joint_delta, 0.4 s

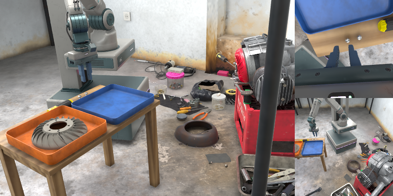R joints 105 36 36 107 -28 46 -23, 167 -478 502, 0 0 -100, -51 -86 0, 21. Torso joints 103. Base. Camera 746 -1589 952, -25 87 -42, 97 25 -6

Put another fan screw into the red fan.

R495542485485466487472500 B500500500
